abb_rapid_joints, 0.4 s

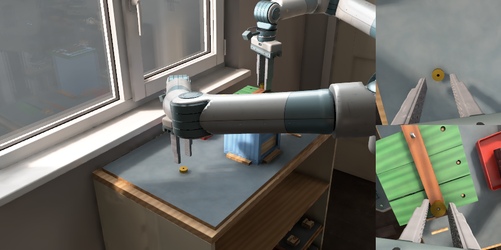R joints 103 38 -94 112 -79 90 -163, 548 -163 263, 0 0 -100, 84 -54 0, 38. L joints 85 27 -96 80 -93 81 -132, 692 161 82, 0 0 -100, -10 -100 0, 47. Torso joints 698. Base. Camera -33 1121 816, 52 -72 -45, -82 -57 -4
T_ROB_R: MoveAbsJ [103.2,38.0,-93.9,112.2,-78.9,90.0,-163.3], vmax, fine, tool0;
T_ROB_R: g_MoveTo 37.7;
T_ROB_L: MoveAbsJ [84.8,27.5,-96.0,80.3,-93.3,80.8,-132.1], vmax, fine, tool0;
T_ROB_L: g_MoveTo 46.8;
Set_torso [698.4];
Set_base [0.0,0.0,0.0];

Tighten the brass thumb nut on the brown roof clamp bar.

T_ROB_R: MoveAbsJ [105.5,38.0,-97.0,112.2,-77.8,87.7,-115.7], vmax, fine, tool0;
T_ROB_R: g_MoveTo 17.7;
